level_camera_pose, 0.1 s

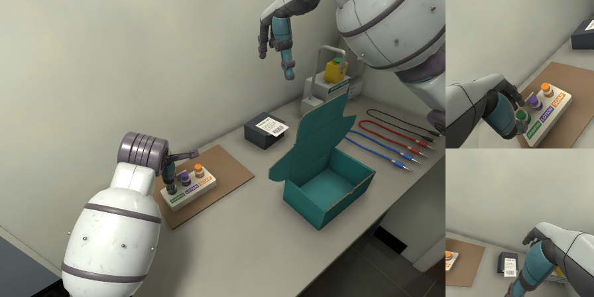R 113 244 589, 0 100 0, -31 0 95, 85, tips 21 -14 152, 22 130 152, 9 54 93. L -205 535 466, -1 100 0, 33 1 -95, 34, tips 21 -31 153, 34 -85 155, 9 -86 155. Base. Camera 1471, -5 67 74, 100 8 0
R528561397500600500469500595085t500500500i500500500m500500500 L449634367499600500533501405034t500500500i500500500m500500500 B500500500

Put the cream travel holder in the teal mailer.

R528561397500600500469500595086i501500501 L451632369498600503541503409052t501510500i500490500m500490500
